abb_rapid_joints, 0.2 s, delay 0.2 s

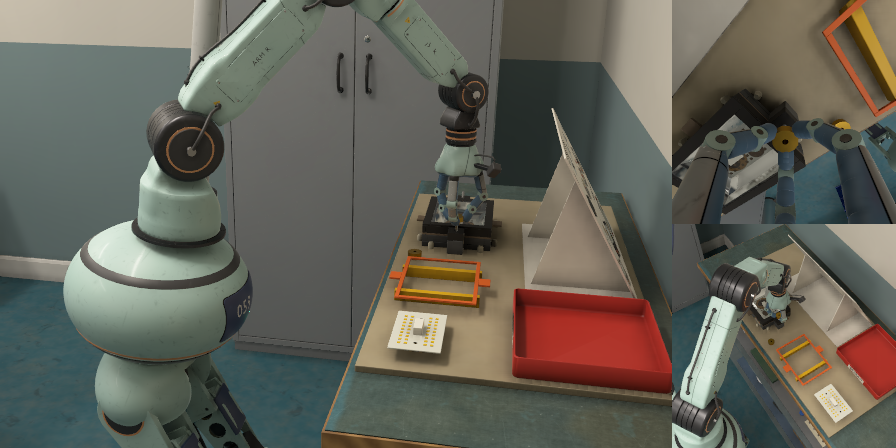R joints -31 31 97 -5 45 -164, 438 270 90, 1 0 -100, -94 -33 -1, 21, tips 0 -17 145, 18 8 145, -15 11 145. Torso joints 287. Base. Camera 509 -1284 617, -19 92 -33, 98 20 1
MoveAbsJ [-31.0,31.4,97.4,-5.4,44.6,-164.5], vmax, fine, tool0;
g_MoveTo 20.9;
Set_thumb [0.0,-17.3,145.5];
Set_index [18.0,8.2,145.4];
Set_middle [-14.5,11.1,145.4];
Set_torso [287.4];
Set_base [0.0,0.0,0.0];

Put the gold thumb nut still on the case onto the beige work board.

MoveAbsJ [-26.1,32.5,92.6,-4.1,48.2,-139.2], vmax, fine, tool0;
g_MoveTo 6.5;
Set_thumb [0.0,-4.3,139.5];
Set_index [-2.2,3.5,135.2];
Set_middle [2.1,-2.8,134.6];
